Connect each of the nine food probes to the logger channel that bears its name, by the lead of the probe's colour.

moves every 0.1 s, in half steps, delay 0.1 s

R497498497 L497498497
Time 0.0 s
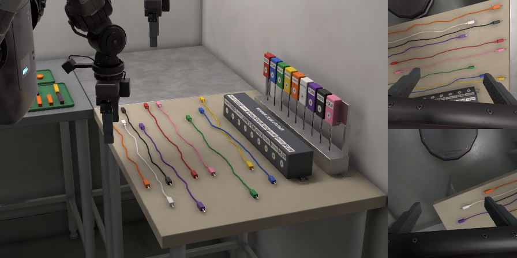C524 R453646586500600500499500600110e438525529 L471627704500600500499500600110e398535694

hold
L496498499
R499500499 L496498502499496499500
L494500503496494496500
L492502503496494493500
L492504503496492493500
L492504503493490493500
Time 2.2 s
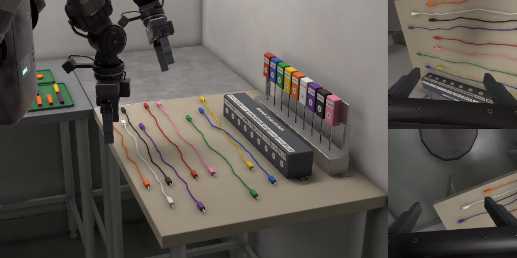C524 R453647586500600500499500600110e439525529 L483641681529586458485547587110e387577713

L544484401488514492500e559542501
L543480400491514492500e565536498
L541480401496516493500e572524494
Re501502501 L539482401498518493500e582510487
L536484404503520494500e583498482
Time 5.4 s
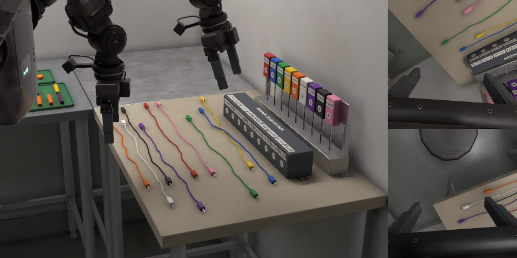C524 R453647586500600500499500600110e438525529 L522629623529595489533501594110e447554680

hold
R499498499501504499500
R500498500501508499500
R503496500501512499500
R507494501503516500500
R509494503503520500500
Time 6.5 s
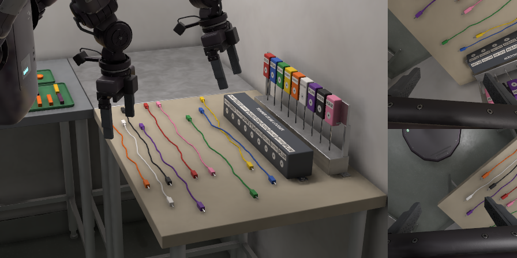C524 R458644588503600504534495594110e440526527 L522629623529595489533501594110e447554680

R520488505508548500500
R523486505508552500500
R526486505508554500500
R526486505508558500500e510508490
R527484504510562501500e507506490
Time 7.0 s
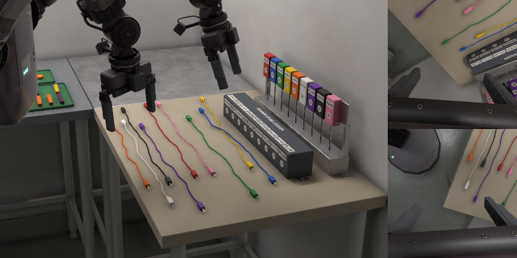C524 R465641590506599509575489566110e442528522 L522629623529595489533500594110e447554680

R530484503511566503500e510510484
R533484501511568503500e512514484
R534484499513572504500e511512483
R534484496514574505500e511512483
R535482495514576505500e512514481
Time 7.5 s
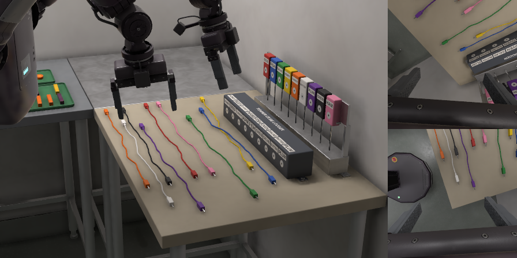C524 R474637591511598515599488504110e444530518 L522629623529595489533501594110e447554680

R537482493514578505500e512516481
R537484491514580508500e511516480
R539484488516584510500e511516480
R539484485519584509500e511516480
R541484483519584509500e509516479
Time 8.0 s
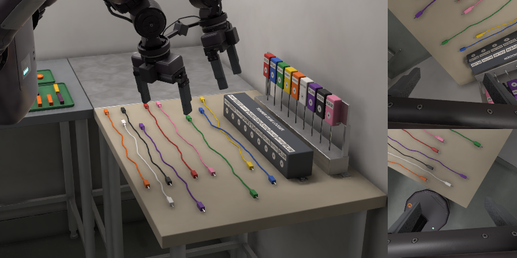C524 R484633589516597518579499439110e447534512 L522629623529595489533500594110e447554680

R538484481519584509500e509518481
R538486478519586512500e509518481
R538488475519586512500e509518481
R537490472519586512500e509520481
R536490471519586512500e508518480
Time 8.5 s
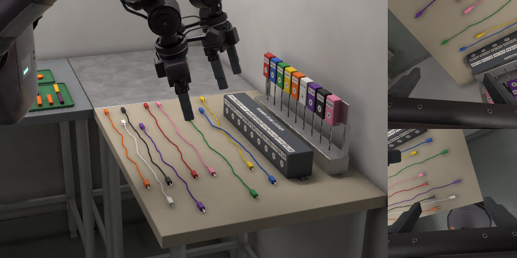C524 R497629583522596520500521402110e449538505 L522629623529595489533500594110e447554680

R537490469522584512500e507518481
R533492468522582512500e507518481
R532494464519582512500e507518481
R530494462519580512500e507518484
R529496464520578511500e505518483 L497498500
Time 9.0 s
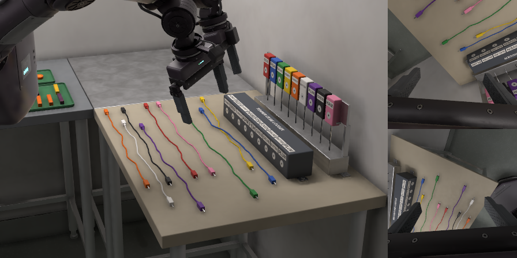C524 R507627574526595519429532438110e450542499 L522629623529595489533500594110e447554680

R526498464519576512500e505518486
R525498463519574512500e504518487
R523500461517572511500e504516487
R520500461517570511500e504516487
R517500464517566511500e504516487
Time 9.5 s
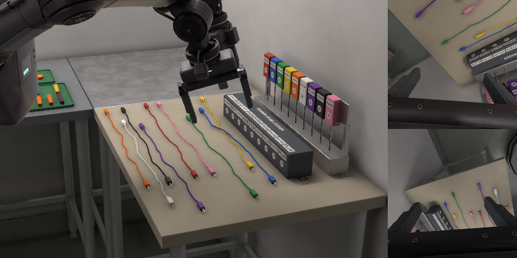C524 R515627564528594517404527507110e450547494 L522629623529595489533500594110e447554680

R517502464516562510500e503514489
R515502464514558508500e503512491
R512502467513556507500e503514491
R511502469513552507500e504514493
R509502470511548505500e504512493
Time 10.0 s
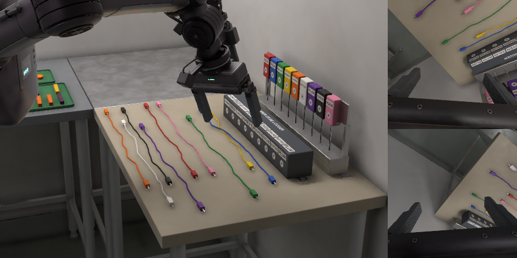C524 R520628555529595514423515562110e450550490 L522629623529595489533500594110e447554680

R508502472511542505500e503510494
R505502474509538505500
R504502479507534504500
R504502482507530504500
R502502483507524504500
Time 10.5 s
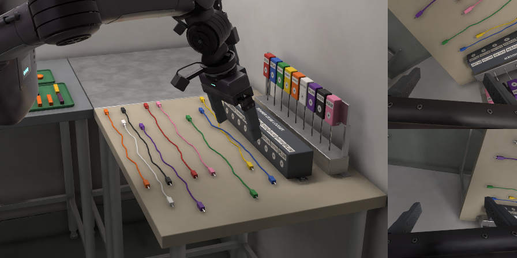C524 R522629547529595512451504587110e450553487 L522629623529595489533500594110e447554680

R501500487504520501500
R500500492501516501500
R498500493501510501500
hold
hold
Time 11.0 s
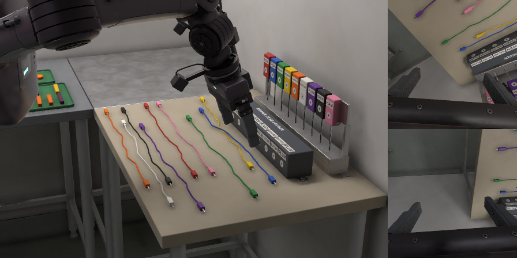C524 R523629544529595511465500594110e450555486 L522629623529595489533500594110e447554680

hold
hold
hold
R494498500
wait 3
B502503503
B508512512
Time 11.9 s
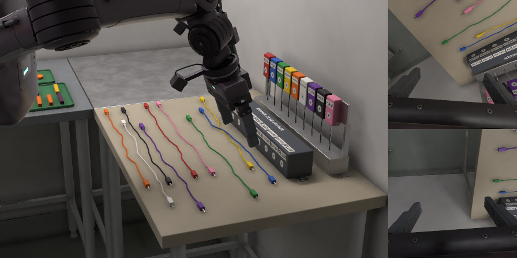C524 R523629545529595511465500594110e449555485 L522629623529595489533500594110e447554680

B515524524
B521535535
R504500518499500501500 L504506518499500501500 B525544543
B529550549
B530553551
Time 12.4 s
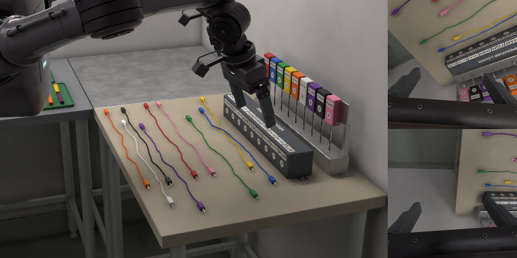C524 R534629574527595514455500589110e468555509 L526629652530595493523500597110e445554702

B529552550
B526547546
B523541541
B519532533
B513521522
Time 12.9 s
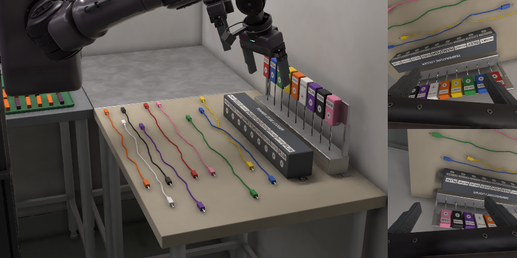C524 R547629632524595518440500580110e493555554 L524629707531595498505501600110e435554740

B506509510
hold
hold
hold
hold
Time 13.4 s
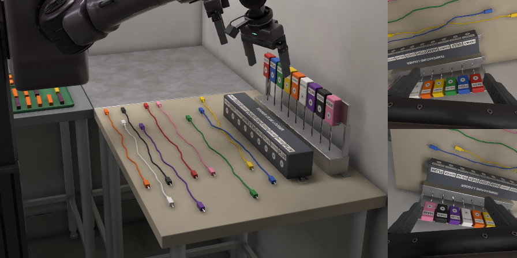C524 R548629643524595520437500577110e497555563 L522629717531595500501500600110e433554748

hold
hold
hold
hold
hold
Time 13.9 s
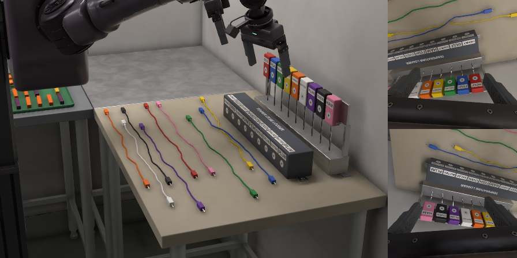C524 R548629645524595519436500577110e498555565 L522629719531595499501500600110e433554748

hold
E486501
E459502
E425504
E397506
